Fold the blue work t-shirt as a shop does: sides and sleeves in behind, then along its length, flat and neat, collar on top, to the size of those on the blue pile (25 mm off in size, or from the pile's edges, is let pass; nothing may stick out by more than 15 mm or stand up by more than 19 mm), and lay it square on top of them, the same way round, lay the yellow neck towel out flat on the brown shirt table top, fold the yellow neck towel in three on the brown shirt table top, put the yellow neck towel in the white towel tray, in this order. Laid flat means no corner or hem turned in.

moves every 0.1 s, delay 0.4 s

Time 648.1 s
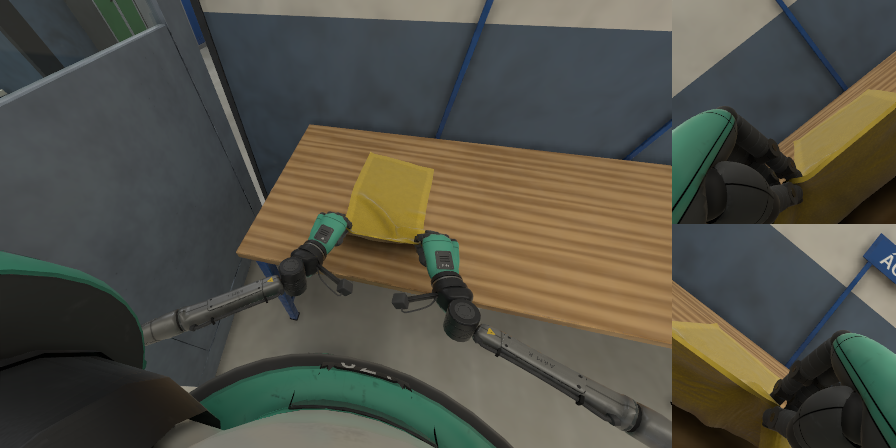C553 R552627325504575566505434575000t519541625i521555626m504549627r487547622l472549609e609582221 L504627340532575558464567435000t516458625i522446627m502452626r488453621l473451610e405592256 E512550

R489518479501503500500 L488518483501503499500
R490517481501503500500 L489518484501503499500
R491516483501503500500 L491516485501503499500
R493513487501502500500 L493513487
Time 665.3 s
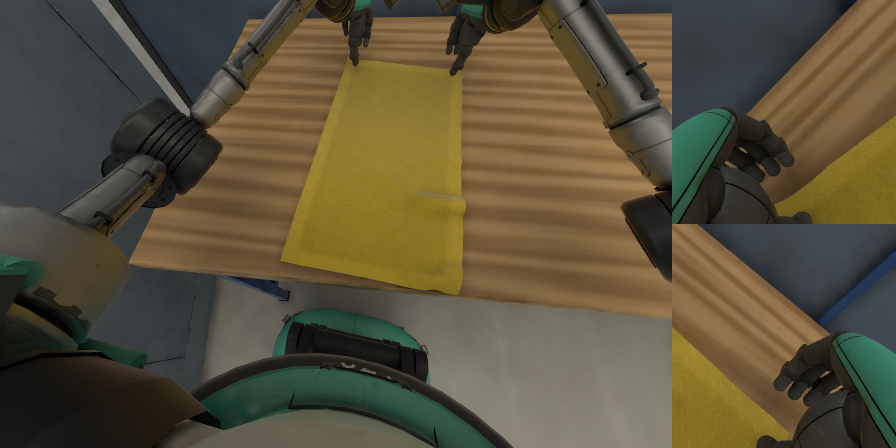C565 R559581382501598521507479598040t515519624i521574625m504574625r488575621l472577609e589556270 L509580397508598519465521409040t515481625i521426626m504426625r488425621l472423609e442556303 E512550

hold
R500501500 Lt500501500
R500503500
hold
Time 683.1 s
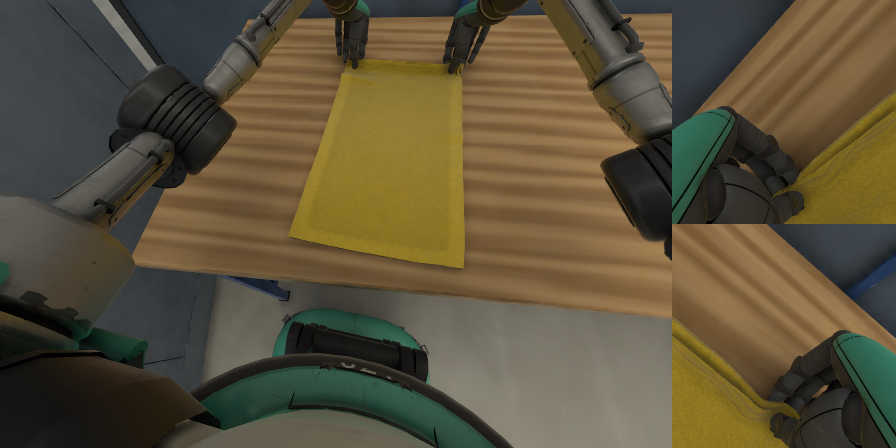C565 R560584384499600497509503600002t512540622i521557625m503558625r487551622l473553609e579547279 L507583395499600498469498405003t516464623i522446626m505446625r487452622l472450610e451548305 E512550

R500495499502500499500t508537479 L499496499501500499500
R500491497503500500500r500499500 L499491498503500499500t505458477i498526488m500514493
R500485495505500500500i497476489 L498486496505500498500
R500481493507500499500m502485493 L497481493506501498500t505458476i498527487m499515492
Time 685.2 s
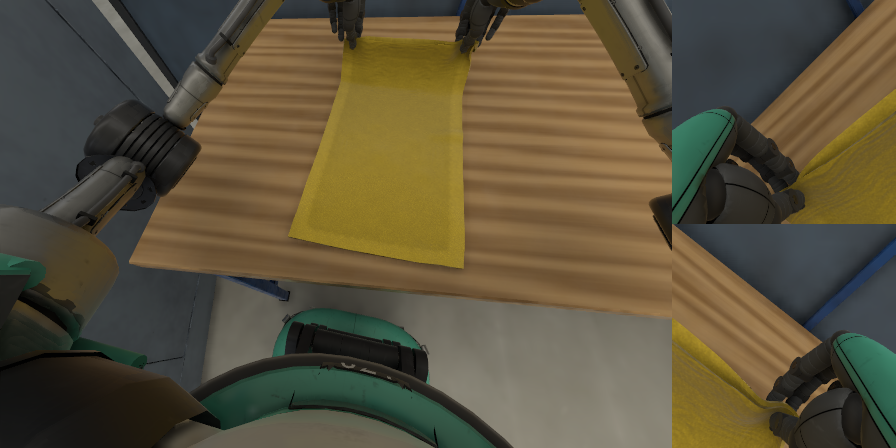C566 R559569376502598521509479597002t512540623i522557626m504558626r487550622l472551610e592553268 L505568387507598519468520408002t516463624i521445627m505447626r487453622l473451610e434555301 E512550

B449501500
L500503502500500500500 B459501500
L500503503 B473501500
B488500500
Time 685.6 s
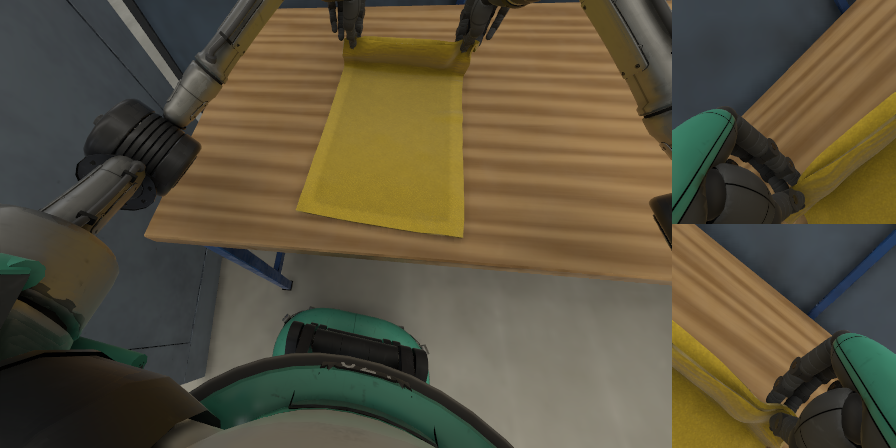C565 R559568376502598521509479597002t512540623i522557626m504558626r487550622l472551610e592553267 L505567388507598519467521408002t516463624i521445627m505447626r487453622l473451610e434555300 E512550

hold
hold
hold
hold
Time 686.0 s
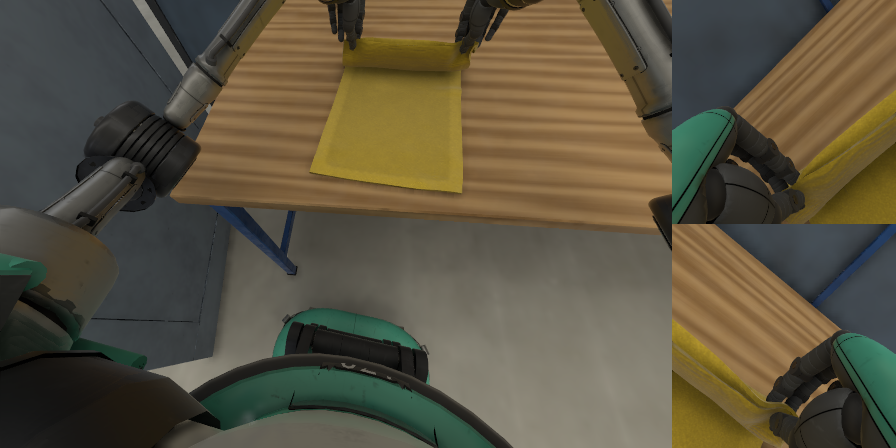C565 R559568376502598521509479597002t512540623i522557626m504558626r487550622l472551610e593554270 L505567388507598520468521408002t516463624i521445627m505447626r487453622l473451610e435556303 E512550

hold
hold
hold
R500500500
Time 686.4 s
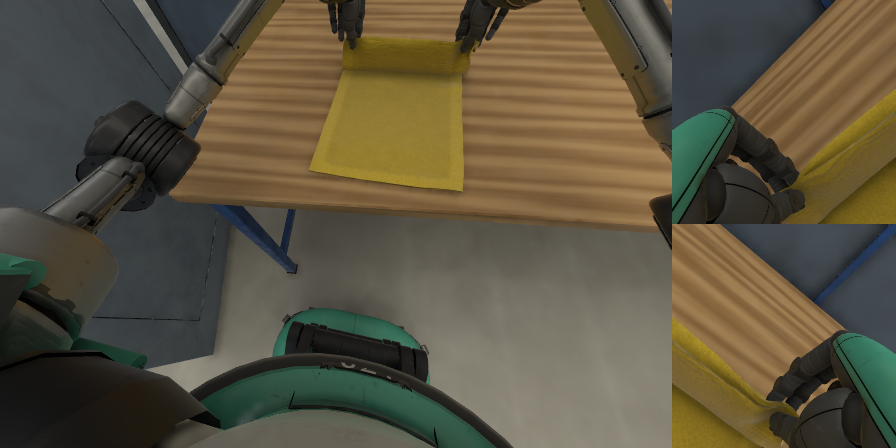C566 R559569376502598521509479597002t512540623i522557626m504558626r487550622l472551610e593553269 L505568387507598520468521408002t516463624i521445627m505447626r487453622l473451610e434555302 E512550

hold
R500499499
R500501498502500500500 L499501498502500499500
R499503496504500500500 L499503496504500498500
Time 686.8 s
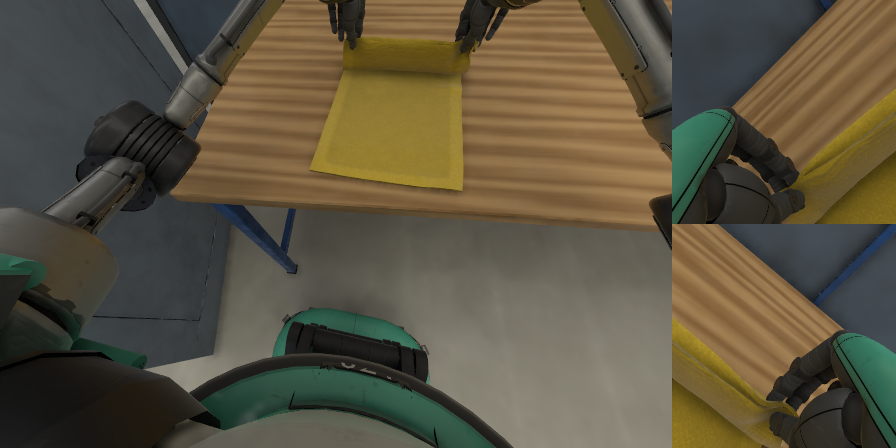C565 R559569376502598521509479597002t512540623i522557626m504558626r487550622l472551610e593553269 L505568387507598520468521408002t516463624i521445627m505447626r487453622l473451610e434556302 E512550

R499505494507499499500 L498505494506500498500
R498505492509499499500 L497505492509501497500
R498508491511499499500 L497508490510501496500i498528486
R498509491512499499500 L497509490511501496500
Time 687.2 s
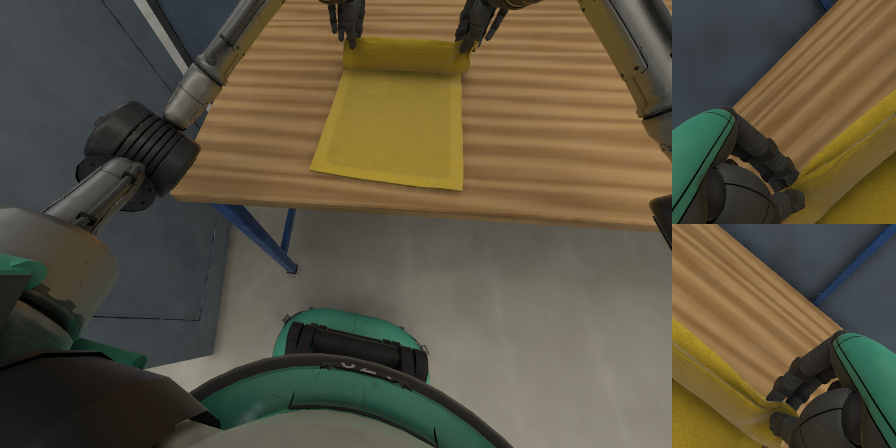C565 R559569375502597523509477597002t512540623i522557626m504558626r487550622l472551610e594555268 L505568387508597521468523408002t516463624i521445627m505447626r487453622l473451610e433557301 E512550

R498510491512499499500 L497510491511501496500
R499511491512499499500t508537479r500499499 L498511491511501496500
R499511492512499499500i497473487m501483492 L498512492511500496500
R498512492512499499500 L498512492511501495500m500516491
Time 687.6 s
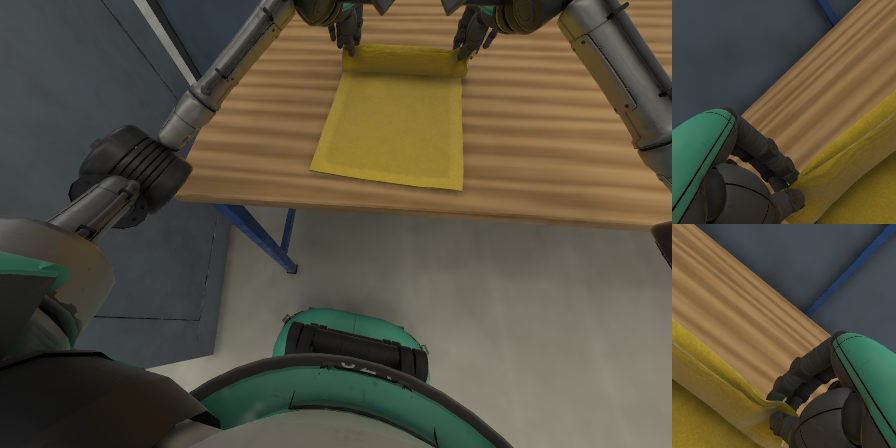C565 R558572373503593536507464593002t512541622i522557626m504558627r487550622l472551610e598561261 L504571384512593534468536412002t516462624i521445627m505446627r487453622l473451610e426564296 E512550

R499511493511500500500r500499500l500499500 L498512493511501496500
R499511494510500500500 L498511494509501496500m501517491
R500508496508500499500 L499508496507500497500t505459477i498530486
R500506497506499499500 L499506497505500498500m504516492
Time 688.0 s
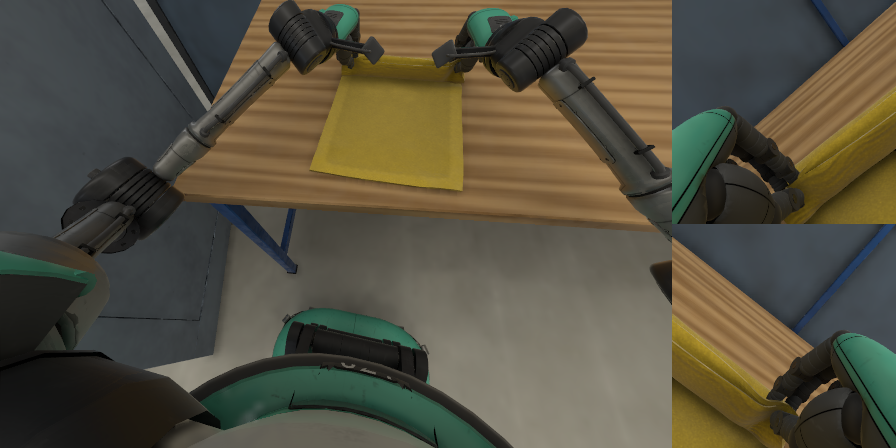C565 R557576370503585552505448585002t513542622i522558627m504559627r487549621l472551610e600568252 L503575381518585549470552420002t516462624i521445627m505446627r487453622l473451610e420571289 E512550

R500503498 L500504498503500499500
hold
Lt505459476
Lm501517491
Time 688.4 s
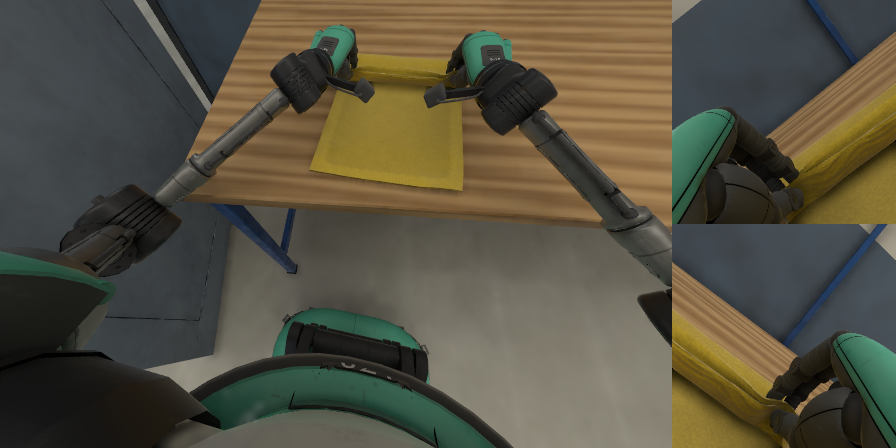C565 R557580368504578563504437577002t513542622i523559627m505560628r487549622l472550610e600573247 L503579379523578559472563427001t517461624i521444627m504447627r487453622l473451610e418576283 E512550

hold
R500500500
Rt507530483i497476489m500485492r500502501l499503501 Lt504464481i498525489m502512493r500496501l498497501
Rt503506497i498496497m499502497r499513502l496514503 Lt500489494i500504497m501494498r499484502l496485503
Rt502474503i499518500m499520499r499531502l498531502 Lt498520501i500477500m500474500r499470502l499473502
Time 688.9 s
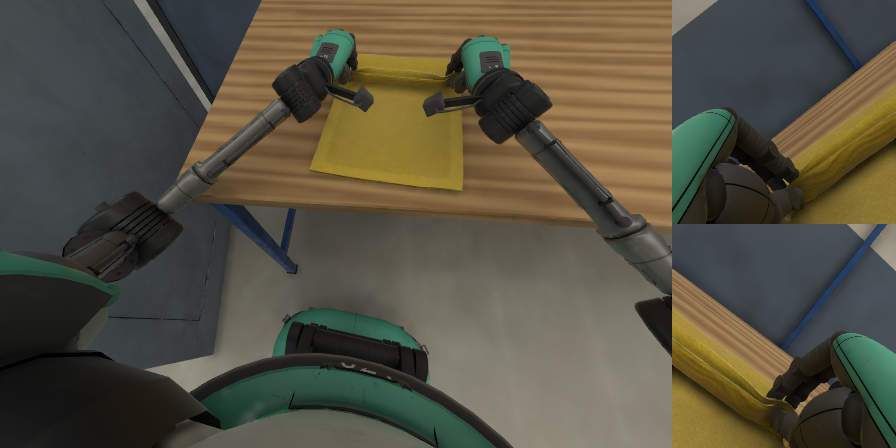C565 R557581367503577564504436577002t513543622i523559627m505560628r487549622l472550610e600573247 L503579379523576560473565429001t517461624i521444627m503447627r487453622l473451610e418577283 E512550

Rt502463502i499523499m500524498r500532500l502530500 Lt498534501i499471499m499471500r499466500l502467499
Rt503460501i499527498m500521498r501521498l503523497 Lt498538500i499472497m500477498r501479499l503476497
Rt501478499i500516498m500512498r502510498l502509498 Lt499525499i500485497m500487498r502490498l502486497
Rt500482499i500507499r501506498l501506498 Lt499522499i500495499r501494498l500493498
Rt500484499m500502500l501506498 Lt500521499l500497499
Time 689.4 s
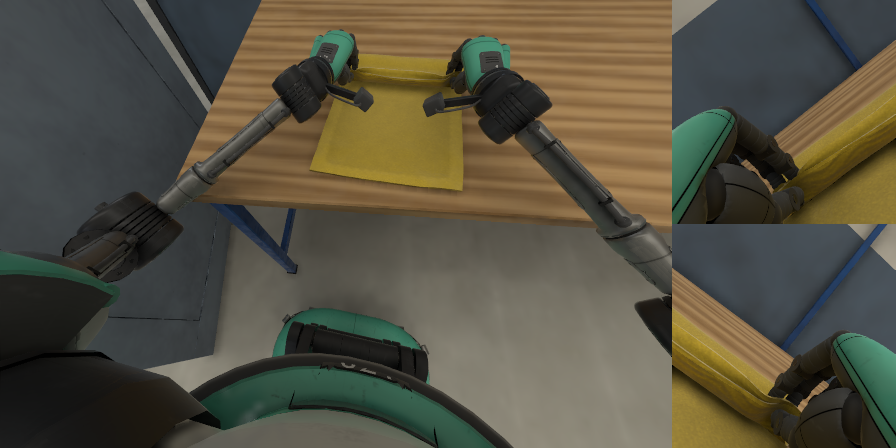C565 R557581367503577564504436577021t514533624i521567627m504571627r486569624l468571613e600573246 L503580379523576560473564429020t516467624i521433627m504432627r486432624l470432612e418577283 E512550

Rt500483499l500505498 Lt500522499i500501501
Rt500482499r500501500 Lt500523498i500501500
R500505500496500500500t500481499l499504499 L499507500497500502500t500523498
R500506500491501501500t500481499e504491507 L499507500492500503500t500524498
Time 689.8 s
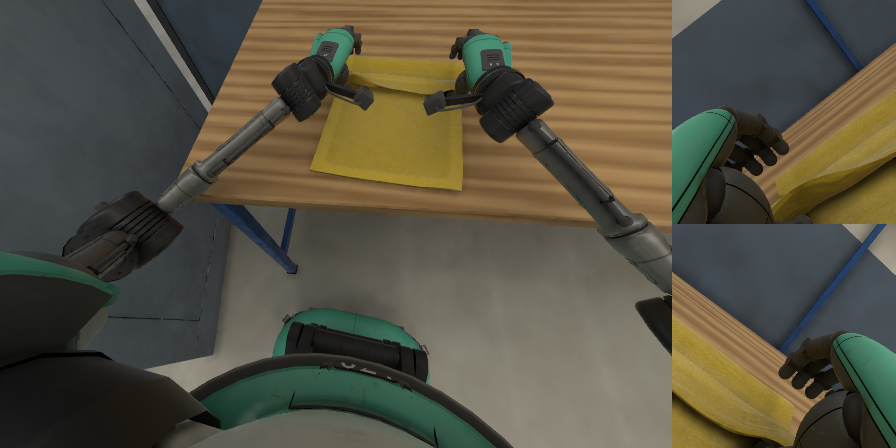C565 R557580368503576565504435576059t515514624i521588625m504587625r488586622l473585610e600573247 L503579380523576561473565429057t515484624i521412625m504413625r487414622l472411609e418577283 E512550

R500506500486501501500t500481499 L500507500486500505500t500524497
R500506499482500501500 L500507499482500507500t500523497
R499505498481500501500t500482498 L500507499482500508500t500522497e506482517
R499504498482500501500t500485498 L499506498484499507500t500519497e506485515
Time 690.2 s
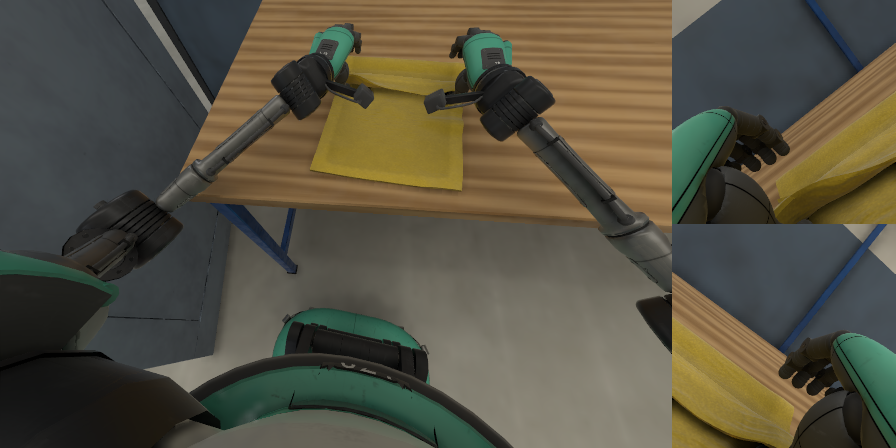C565 R557579368503578562504438578063t515510624i521588625m504588625r488588621l473587610e601571249 L503578380522578559472563427061t515489624i521413625m504413625r487412621l472411609e418575285 E512550

R499504497485500501500t500488498 L499505497486499505500t500514497e506489511
R499503496488500500500t499495498 L499505496489500504500t500507497
R499501495491500500500t499499499 L499503495491500504500t500501498
R499500495493501500500t498503499 L498501495493500503500
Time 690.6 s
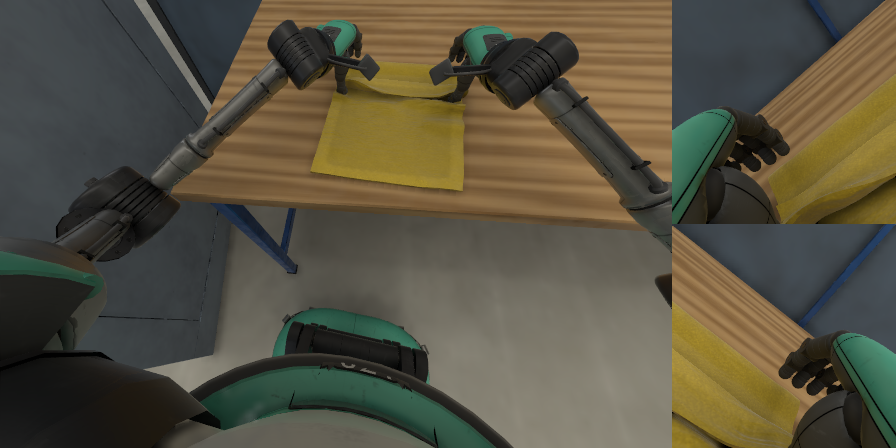C565 R557580366502591542506458591071t516502624i521588625m504588625r488588621l472590609e601564256 L503578378515591539468542415071t515499624i521413625m504413625r487412621l472411609e421568292 E512550

R499499495494501501500t499505500 L498500495494500502500t499499499
R499499495495500500500t499506501 L498499495495500502500t498499500
R499499495495500500500t500506502 L499499495496499502500t499494502
R499500495496500500500t500505502 L499500495497499501500t499490503
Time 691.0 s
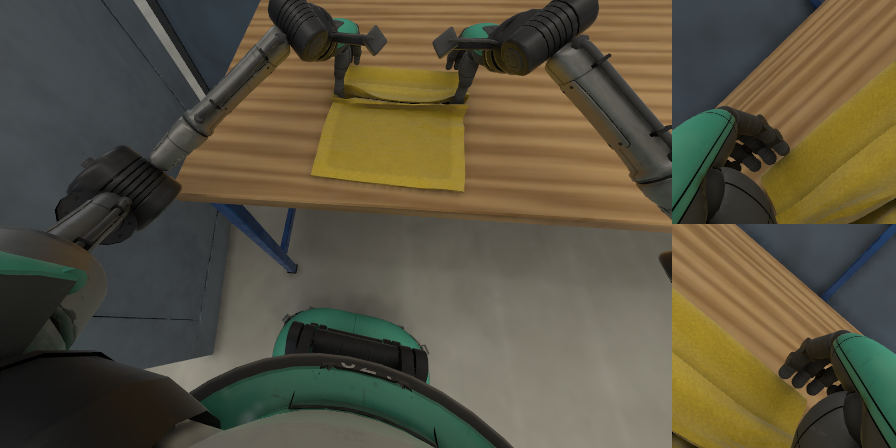C565 R556581363502597526506474596076t516496622i521588625m504588625r488588621l472590609e600562258 L502580375509597524467526409077t516505621i521413625m504413625r487412621l472411609e423564294 E512550

R499500495497501501500 L499500495497500501500t500491503
R499500495497501500500 L498500495497500501500t500496502i500502500m500501500r500501500l500501500
R499500495497500500500t500501500 L499499495498500501500t501491501i500507500m500504500r500507500l500506500
R499500495498500500500 L499500495498499501500t501485500i500510500m500506500r500508500l500507500
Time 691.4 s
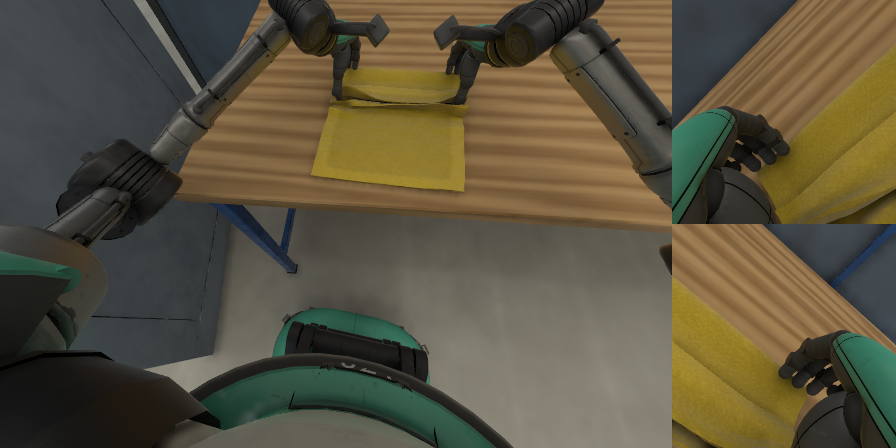C565 R556581361502598518507482598069t515503624i521588625m504588625r488588621l472590609e599561260 L501580373506598517467518407073t515501622i521413625m504413625r487412621l472411609e424564295 E512550

R500500495498501500500 L499500495498499501500t500490500i500507500
R500500495498501500500 L499500495t500494500i500505500m500505500r500507500l500506500
R499500496 L499500496499500500500t499510500i500491500m500495500r500493500l500492500
L499500498499500500500
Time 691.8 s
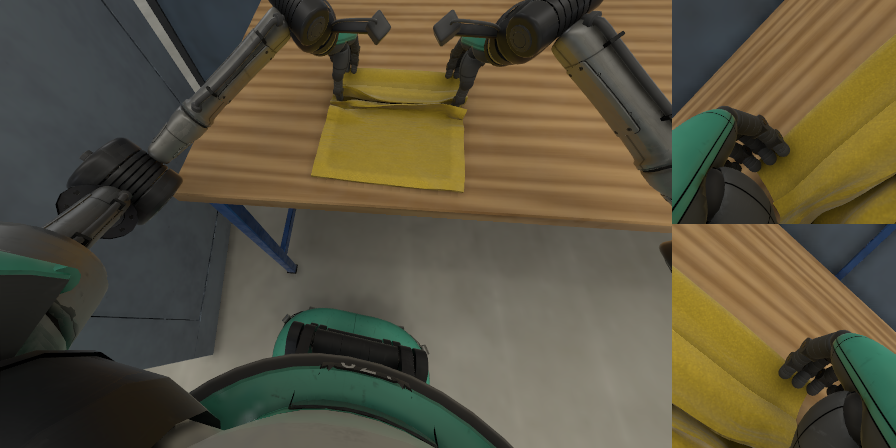C565 R556581359501599514508486599067t515506625i521588625m504588625r488588621l472590609e599560260 L500580371505599514467515407060t515491625i521417625m504415625r487416621l472415609e424563295 E512550

hold
hold
hold
hold
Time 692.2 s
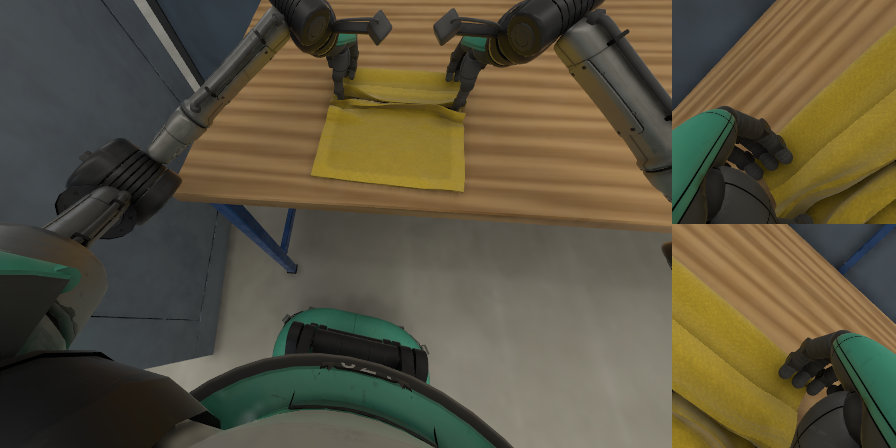C565 R555581357501599513509487599066t515506624i521588625m504588625r488588621l472590609e600560260 L500580369504599512467513406055t515487625i521418625m504417625r487418621l472415609e423563295 E512550

Lt500501500
R500499493495500501500 L498499492496500501500
R499497481488500501500 L493497479489500504500
R498497481486500501500 L492497478486500505500
R499500493488500501500 L496500489488500505500
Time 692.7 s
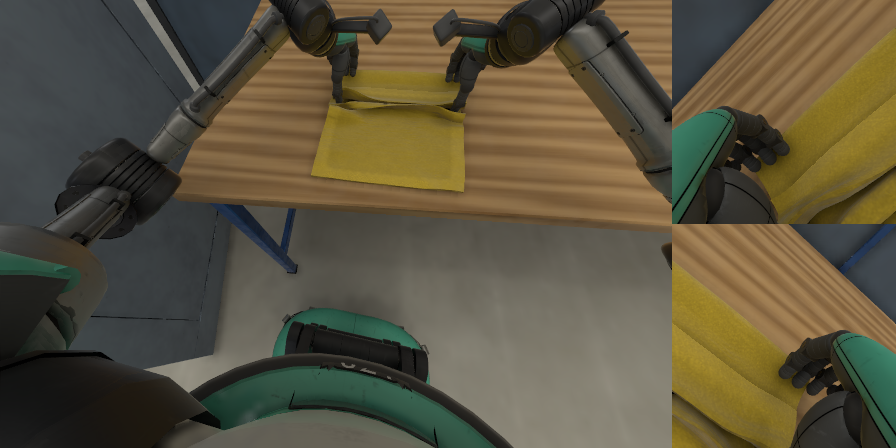C565 R555581357501599512509488599066t515506624i521588625m504588625r488588621l472590609e600560260 L500580369504599512468512406065t515493625i521413625m504413625r487413621l472410609e423563295 E512550

R501504502491500501500 L499504499491500503500
R501504504494500501500 L501504503494500502500
R500503503 L501503503
R500501503499500500500 L501501502
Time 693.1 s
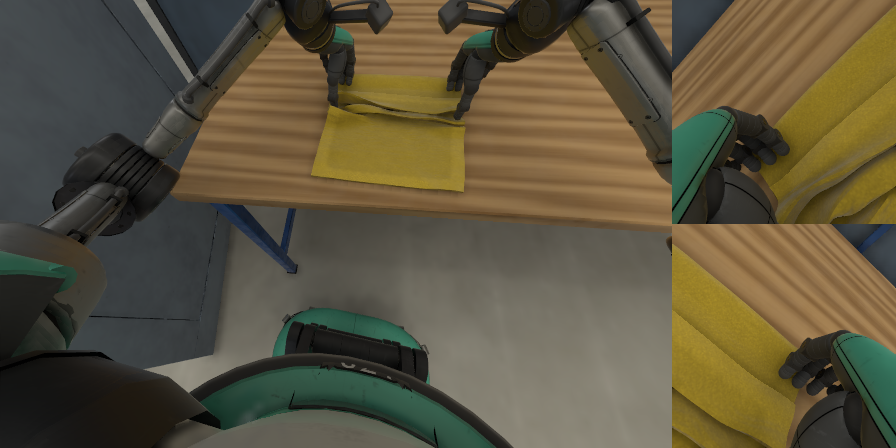C565 R555580351500600495509505599066t515506624i521588625m504588625r488588621l472590609e599558262 L497579362498600495467495406065t515493625i521413625m504413625r487413621l472410609e425562297 E512550

R501500504 L501500504m500499500
R502500507m500500501 L501501508
R502500510i500499501 L502501511
R503500512 L503500513
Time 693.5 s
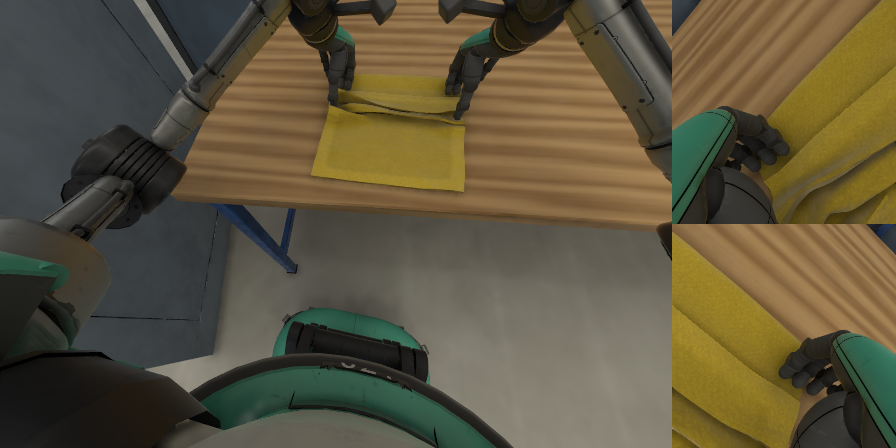C565 R555582352499599490509510599066t515506624i521588625m504587625r488588621l472590609e597558264 L498580363497599490468490406065t515493625i521413625m504414625r487413621l472410609e427561298 E512550

R503500512 L503500514m500498500
R502500512 L503501514
R503500513m500501500 L503501514
R503500513i500501500 L503500514
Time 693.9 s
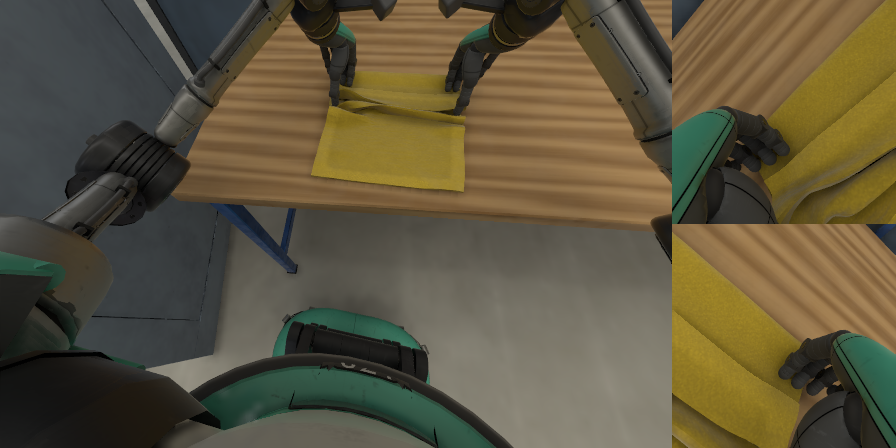C565 R556582356499599489509511599066t515506624i521587626m504587626r488588621l472590609e595556266 L499580367497599490468490406065t515493625i521413625m504413625r487413621l472410609e429559300 E512550

R502500512i500501499e496493506 L503500513m500498501
R502500510 L503501511
R502500508i500501499 L502500509
R501501506 L501500507i501499501
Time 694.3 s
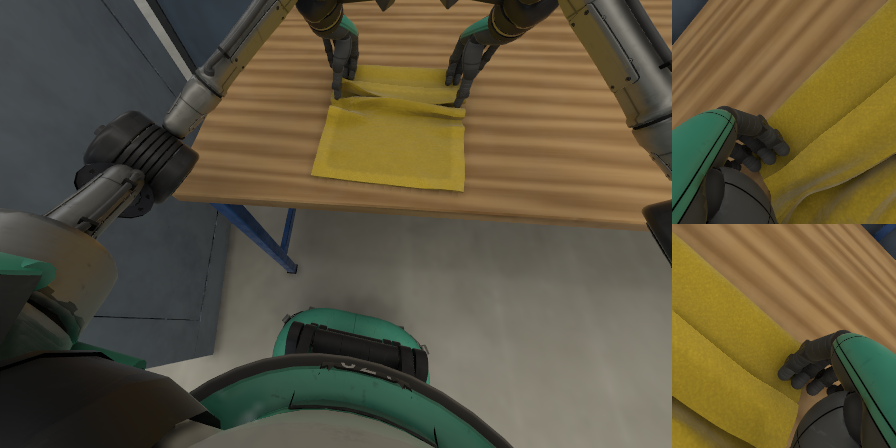C565 R557582362499599489509511599066t515506624i521587626m504587626r488588621l472590609e592555269 L500580373497599490468490406065t515494625i521413625m504413625r487413621l472410609e434557301 E512550

R501498504501500500500 L501499504
R500495501502500500500i500500501 L501496501501500500500i501499500m500499500
R500492499502500500500 L500493499502500499500
R500491497502500500500 L499490498503500499500
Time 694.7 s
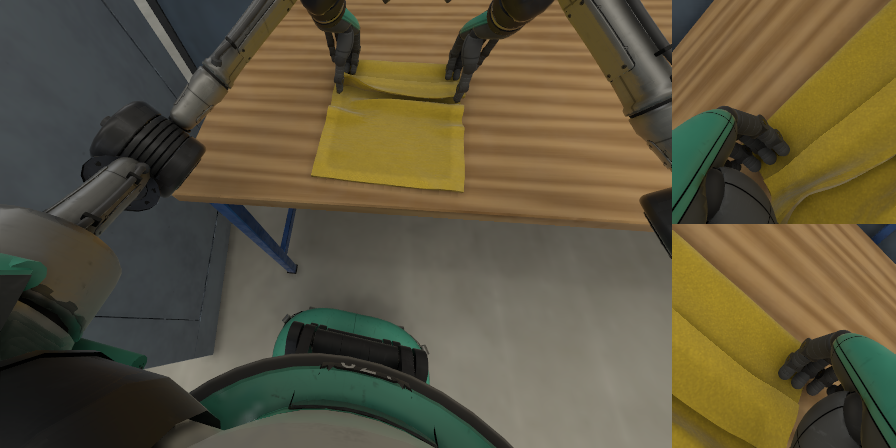C565 R558582365499599489509511599066t515506624i521587625m504587626r488588621l472590609e590553271 L501580377497599490468490406066t515494625i521413625m504412626r487413621l472410609e436556303 E512550

R500491497502500500500 L499492498i499500500m500501500
L499496498
Li499501500
L500500500
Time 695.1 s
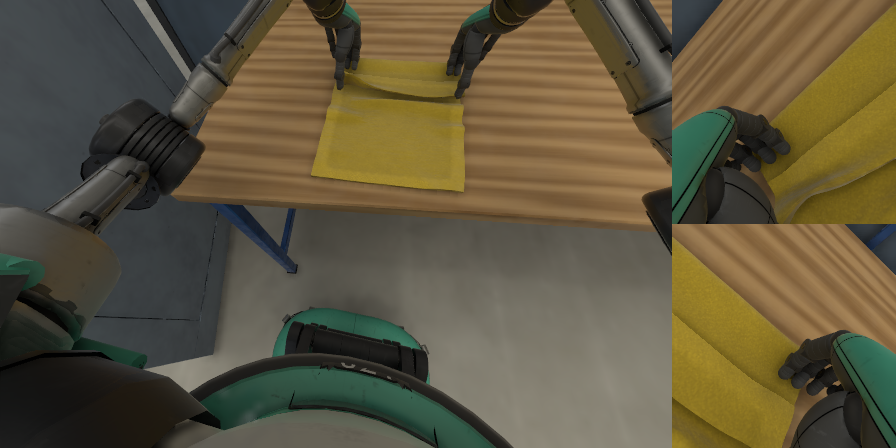C565 R558579365499600492509508599066t515506624i521587626m504588626r488588621l472590609e591552270 L501578377498600493467492406067t515494625i522412626m504411626r487413621l472410609e436555302 E512550

hold
R497500500500499500500 L503499499500501500500
R492500499500497500500 L507500499500502500500
R489502499500495500500 L510502498500503500500
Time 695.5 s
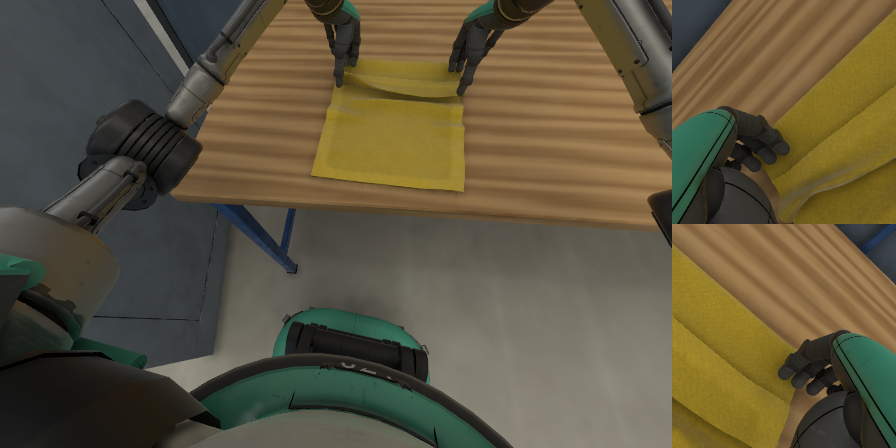C565 R558578365499600493509507599066t515506624i521587626m504588626r488588621l472590609e592552270 L501577377498600493467493406066t515494625i521413626m504412626r487413621l472410609e435555302 E512550

R489504499500495500500 L509503497500504500500
R492505499500497500500 L506504496
R495505499 L503505497
R497504499 L502504497
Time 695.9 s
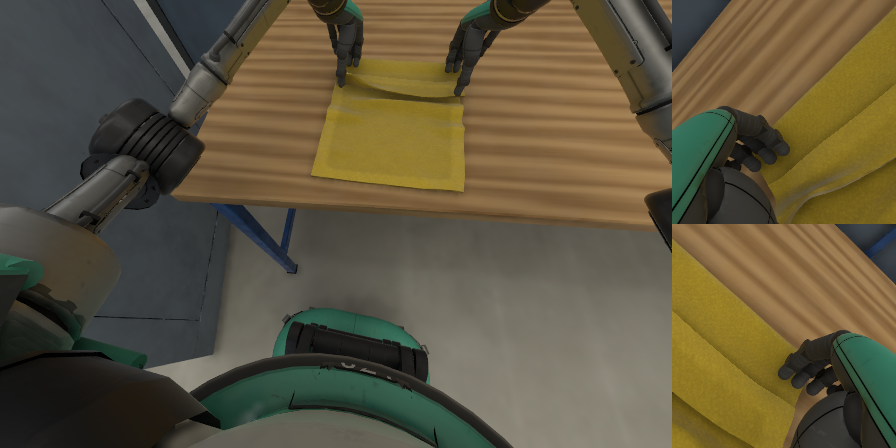C565 R556578365499600493505507600066t515506624i521587626m504588626r488588621l472590609e591553271 L503577377497600493465493407066t515494625i521413626m504412626r487413621l472410609e437555303 E512550

R498502498 L500502497
R499500496 L499500496
R499500494 L498499494
R499500492 L498499492
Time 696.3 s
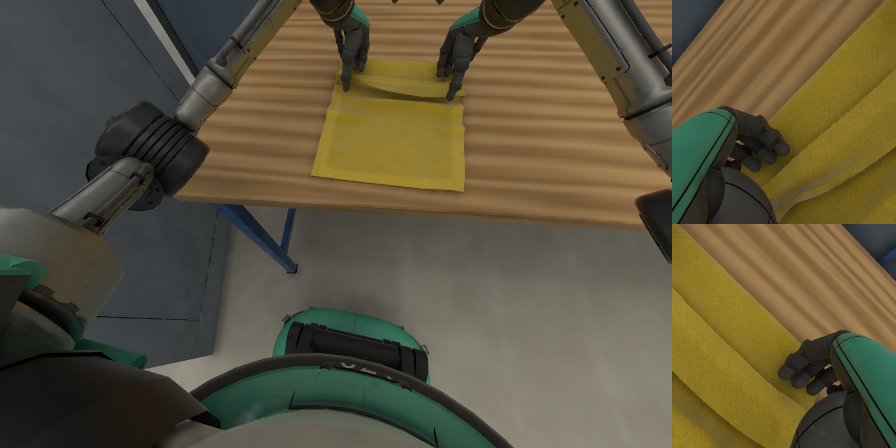C565 R553581364500600493502507600066t515506624i521587626m504588626r488588621l472590609e590554271 L505579375497600493463493407066t515494625i521413626m504412626r487413621l472410609e437556302 E512550

R498500490 L498500490e491501498
R498499488 L498500488
R497499486 L497499487
R497500486 L497499486
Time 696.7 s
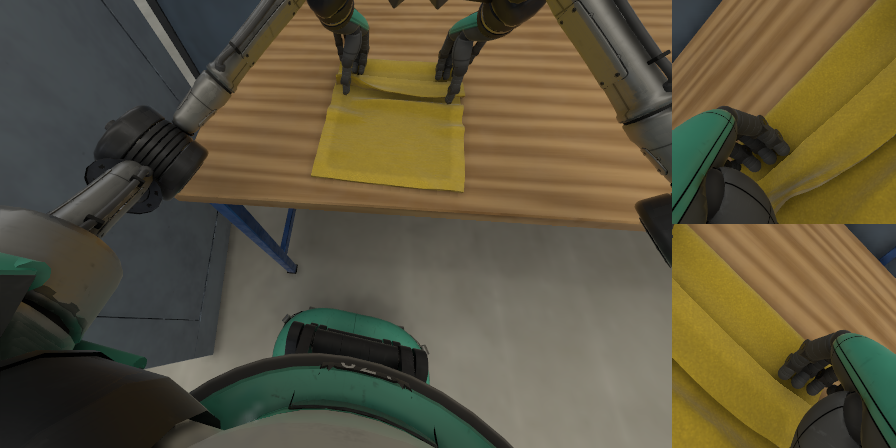C565 R552581362499600493502507600066t515506624i521587626m504588626r488588621l472590609e592555269 L504579373497600493463493407066t515494625i521413626m504412626r487413621l472410609e436557301 E512550

R497500486 L497499486
R497500487 L497500487
R497499489 L497500489
R498499491 L498500491
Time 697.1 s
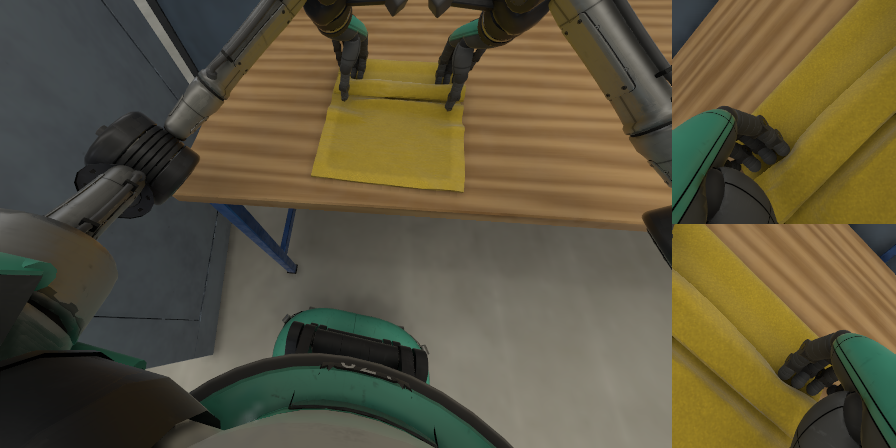C565 R551581357499600493502507600066t515506624i521587626m504588626r488588621l472590609e594557267 L503579368497600494463493407066t515494625i521413626m504412626r487413621l472410609e432559300 E512550

R499499493 L499500493
R499500496 L499500496
L500499498
hold
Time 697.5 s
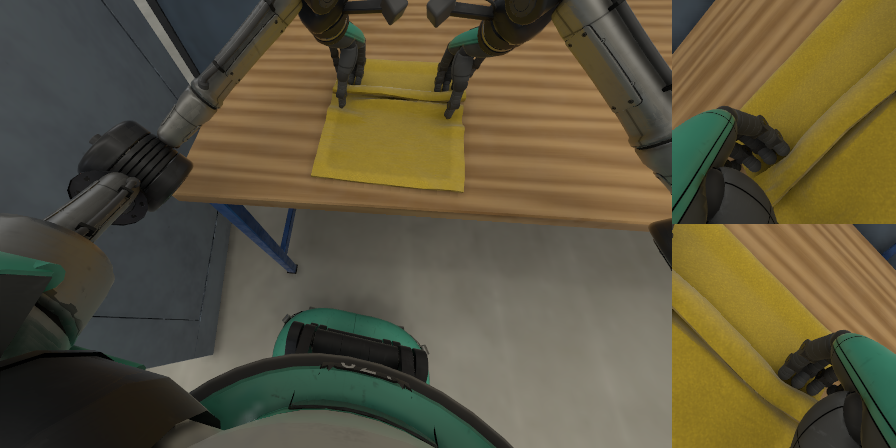C565 R550581352499600493502507600066t515506624i521587626m504588626r488588621l472590609e596558264 L502579363497600494463493407066t515494625i521413626m504412626r487413621l472410609e429560299 E512550

hold
hold
R500499497 L499500497
R499499494 L498500495
R498499491 L498499492
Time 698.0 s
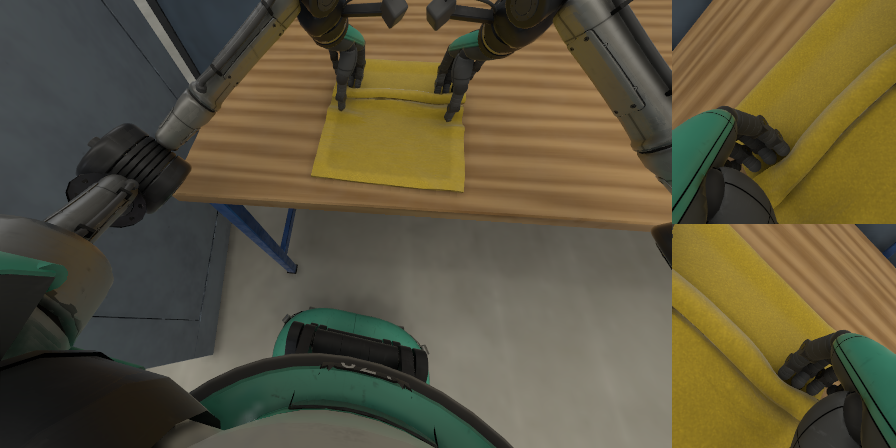C565 R550581351499600493502507600066t515506624i521587626m504588626r488588621l472590609e596558264 L502579362497600493463493407066t515494625i521413626m504412626r487413621l472410609e428561298 E512550

R498499489 L498498489
R497499488 L497499487
R497499487500499499500 L497499486
R497499486 L497498486
R497499486e507499494 L497498487
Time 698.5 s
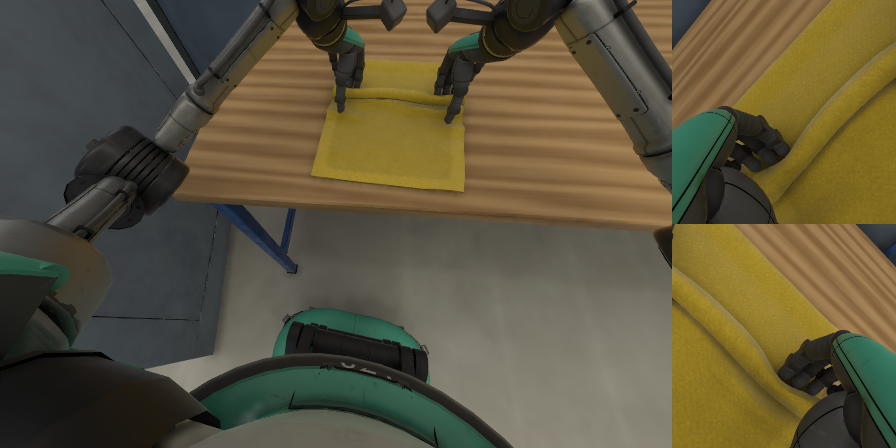C565 R549581348499600493502507600066t515506624i521587626m504588626r488588621l472590609e598559262 L502579359497600493463493407066t515494625i521413626m504412626r487413621l472410609e426561298 E512550

R497499486 L497499486
R497499486 L497500486
R497500486 L497500486
R497500486 L497500486
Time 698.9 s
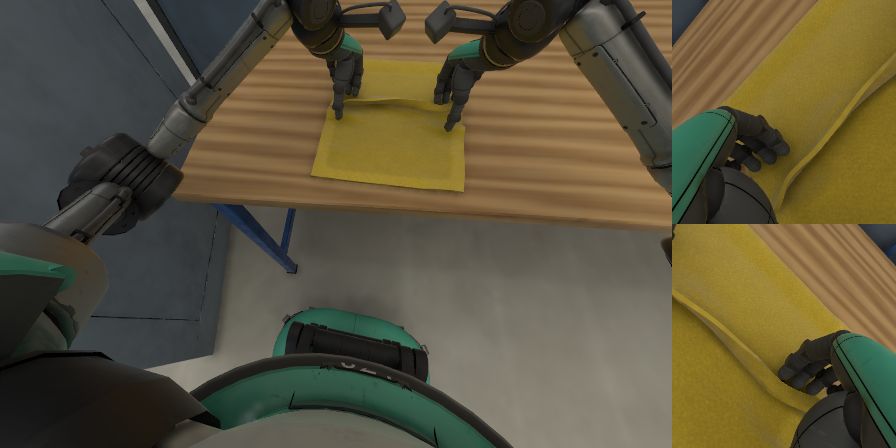C565 R548580343500600493502507600066t515506624i521587626m504588626r488588621l472590609e600559260 L500579354497600494463493407066t515494625i521413626m504412626r487413621l472410609e424563296 E512550

R497500487i500500499 L497499487
R498498487 L497498488
R499494486501500500500 L495493487502500499500
R500488484504500500500 L493487485504500498500
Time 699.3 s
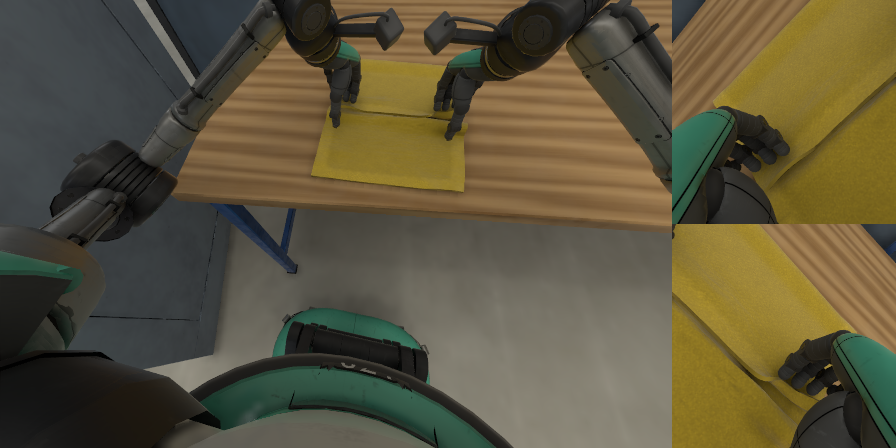C565 R547580337500600494502506600066t515506624i521587626m504588626r488588621l472590609e602560257 L499579348497600494463493407066t515494625i521413626m504412626r487413621l472410609e421564294 E512550

R501479481507500500500 L490479483506501497500
R502473477508500500500 L488474481508500497500e481493494
R503475477508500500500 L488475481507500497500
R502481481506500500500 L491481483505500498500
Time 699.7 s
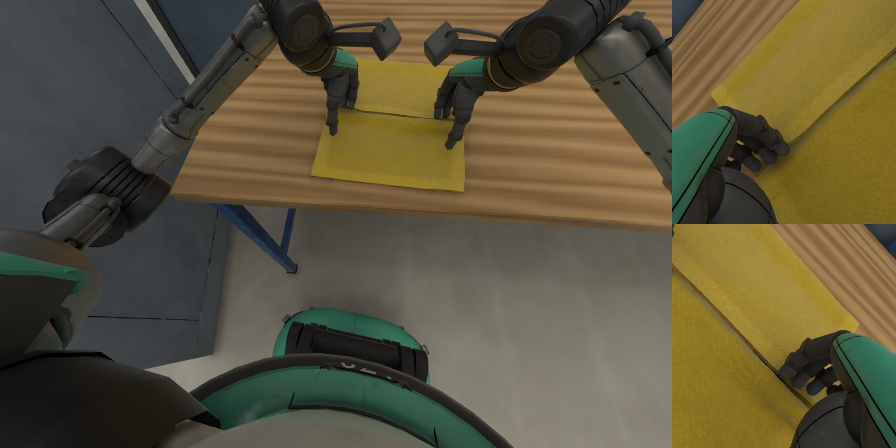C565 R546578331500600495502505600066t515506624i521587625m504588626r488588621l472590609e605560254 L497577342498600496463495407066t515494625i521413626m504412626r487413621l472410609e417564292 E512550

R500490489503500500500 L495490490503500499500
hold
hold
hold
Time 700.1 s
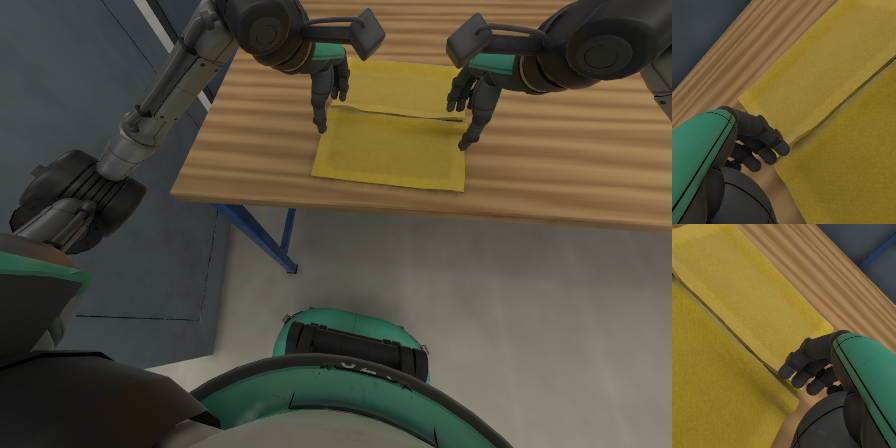C565 R547568323500600507502493600066t515506624i521588625m504588626r488588621l472590609e610558249 L493567335503600506463507408066t515494625i521413626m504412626r487413621l472410609e410562290 E512550

L500499500
R501499501 L500499501 B499500500
R501500502 L500499502 B498499501
R500500503 L500499503 B497498502
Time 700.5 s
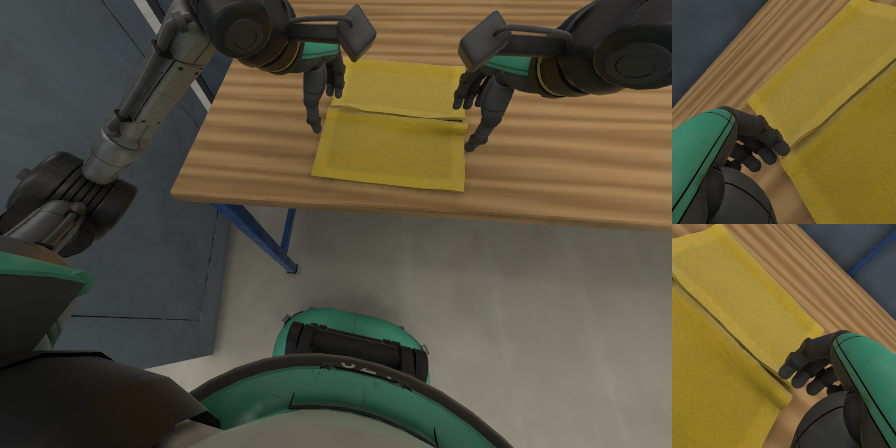C565 R547567321500600509502491600066t515506624i521588625m504588626r488588621l472590609e610558248 L492566333503600508463509408066t515494625i521413626m504412626r487413621l472410609e409562289 E512550

R500500503500501500500 L501499504500501500500 B496498502
R501499505 L501500506 B494497502
R500499506 L501500508 B493497503
R501499507 L502499509500501500500 B491496504
